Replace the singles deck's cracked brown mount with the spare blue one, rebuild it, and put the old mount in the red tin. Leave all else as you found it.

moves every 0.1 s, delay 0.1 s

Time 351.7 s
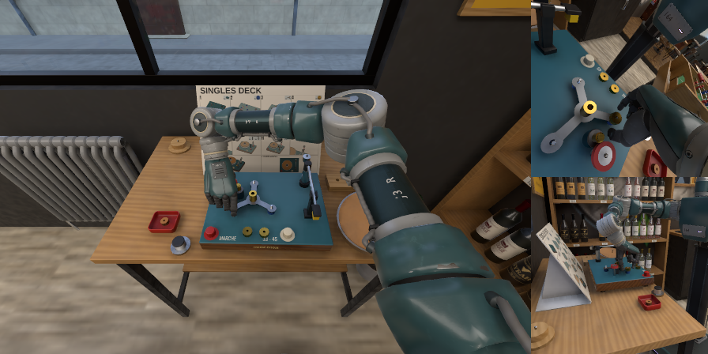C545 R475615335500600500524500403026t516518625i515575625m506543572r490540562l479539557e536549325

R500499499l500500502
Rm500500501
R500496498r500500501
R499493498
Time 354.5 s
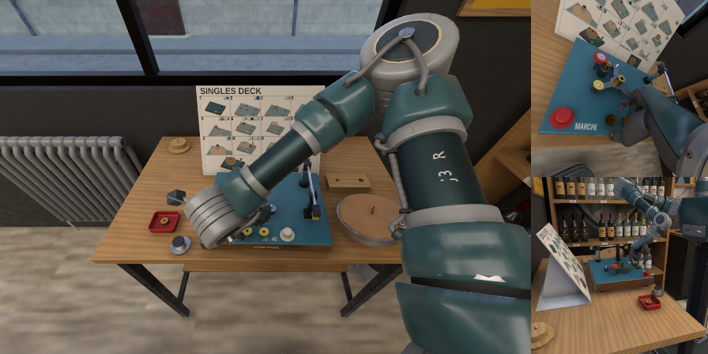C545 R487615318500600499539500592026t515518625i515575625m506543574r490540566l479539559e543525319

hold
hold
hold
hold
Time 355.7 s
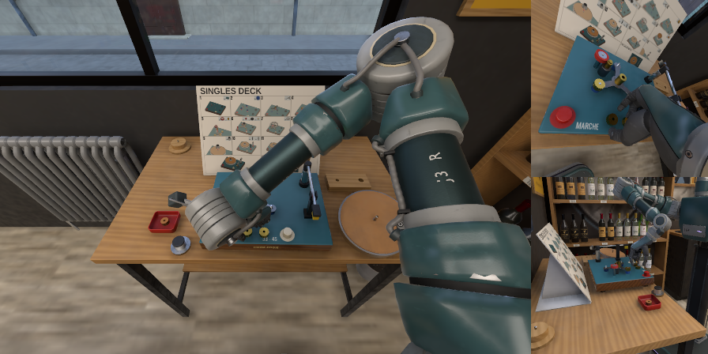C545 R487617318500600499539501592020t515523625i515572625m506543574r490540566l479539559e542527320

R499505498t500505500i500495500
R499502498t500505500i500495500
Rt500505500i500495500
Rt500505500i500494500
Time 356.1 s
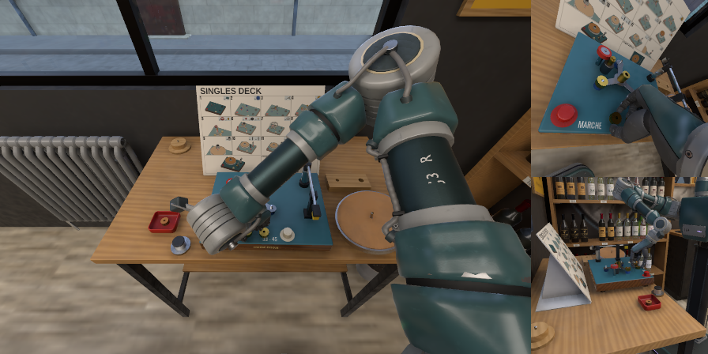C545 R487619317500600500539500592012t515528625i515568626m506543574r490540566l479539559e541528321

Rt500501500i500498500
Rt501505498i501494498r500500499
R499501499500500500500t501509497i502490497m500500497r500500497l500500498
Rt501510497i502489497l501500497
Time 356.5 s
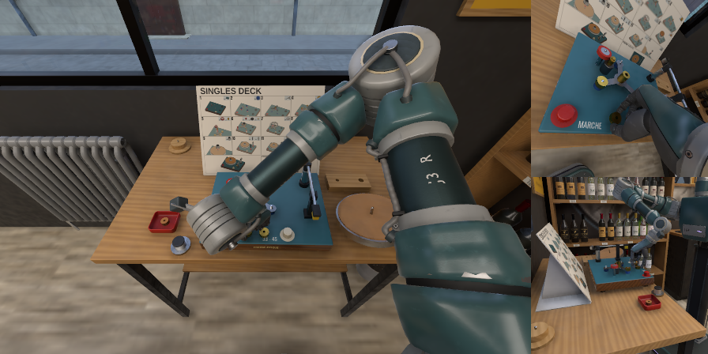C545 R487619318500600500539500592010t515530624i515566626m506544574r490540566l479539559e541528321

Rm500500497r500500497
Rm500500497r500500497l501501498
Rm500500497l500500498
Rm500500497r500500497l500500498
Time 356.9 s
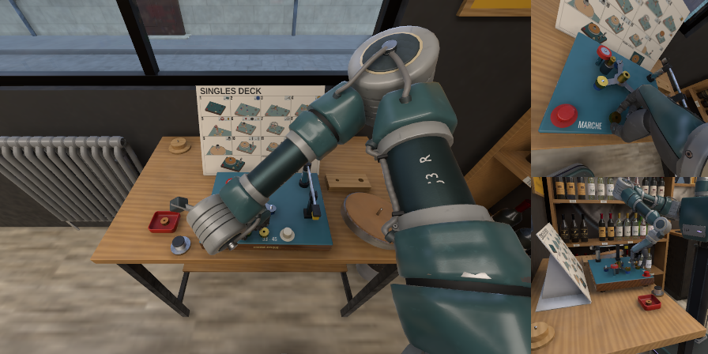C545 R487619318500600500539500592009t515530624i515566625m507544569r491540562l479540556e541528321

R500499498
R500496499m500500497r499500497l500501498
R499490500500498500500t501508498i501491498m500500497l500501498
R499482502500495500500t500505499i500494499r500501498
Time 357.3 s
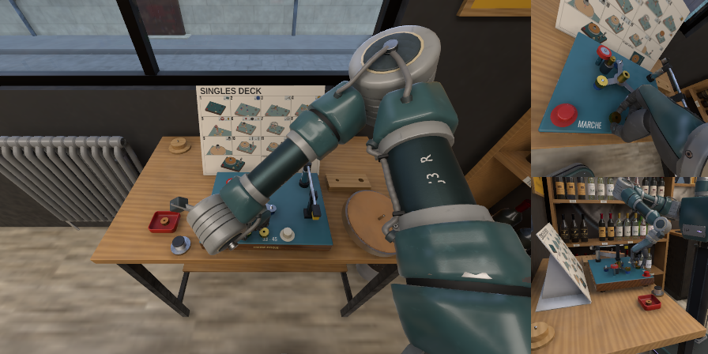C545 R487618318500600500539500592009t515530624i515565625m507544566r490540559l479540553e542527320

R500478510500489500500t500504499i500495499m500501500r500502500
R502479524500482500500m500500501r500502501l500500501
R503482536500475500500m500500502r500501502
R503486543500468500500
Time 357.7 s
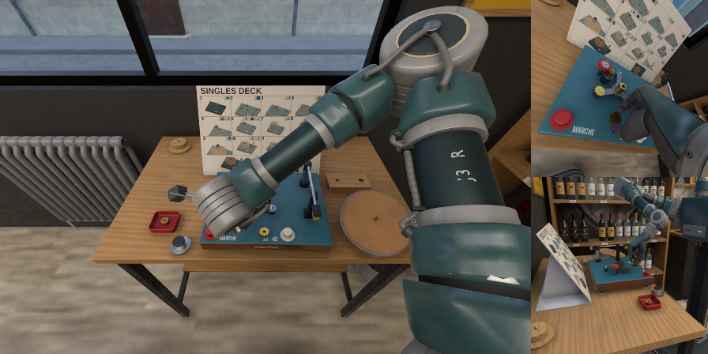C545 R487610325500600499520501598010t515530624i515566626m507544565r490542558l478541553e556522316

R502490545500464500500t500506498i501494498
R502494546500463501500t500507498i501493498r500500499e547517488
R502497544500465501500t501508498i502492498m500501499l501500499e538520491
R503498539501469501500t501509498i501491498m500501498r499501498e525518494
